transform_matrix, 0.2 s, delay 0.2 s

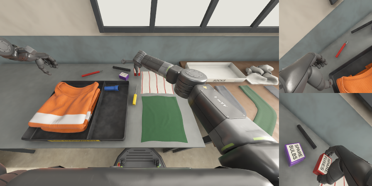R 695 25 62, 7 1 -100, 99 10 7, 66, tips 15 6 125, 24 87 126, 6 87 125, -10 43 56, -22 41 51. L 547 533 193, 0 0 -100, -100 0 0, 50, tips 15 -14 124, 21 -79 126, 4 -80 125, -12 -80 121, -28 -82 109. Base. Head 0 50. Camera 95 4 562, 60 0 -80, 0 -100 0
right matrix: -0.104 0.992 0.073 0.695 0.995 0.104 0.009 0.025 0.001 0.073 -0.997 0.062; gripper: 0.066; thumb: 0.015 0.006 0.125; index: 0.024 0.087 0.126; middle: 0.006 0.087 0.125; ring: -0.010 0.043 0.056; little: -0.022 0.041 0.051
left matrix: -0.001 -1.000 0.005 0.547 -1.000 0.001 0.001 0.533 -0.001 -0.005 -1.000 0.193; gripper: 0.050; thumb: 0.015 -0.014 0.124; index: 0.021 -0.079 0.126; middle: 0.004 -0.080 0.125; ring: -0.012 -0.080 0.121; little: -0.028 -0.082 0.109
base: 0.000 0.000 0.000
head: 0.002 0.874

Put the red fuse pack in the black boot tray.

right matrix: -0.087 0.994 0.071 0.653 0.996 0.086 0.012 0.060 0.006 0.072 -0.997 0.097; gripper: 0.051; thumb: 0.015 0.018 0.125; index: 0.024 0.084 0.126; middle: 0.006 0.079 0.124; little: -0.021 0.041 0.052
left matrix: -0.001 -1.000 0.005 0.547 -1.000 0.001 0.001 0.533 -0.001 -0.005 -1.000 0.194; index: 0.021 -0.080 0.126; little: -0.027 -0.082 0.109
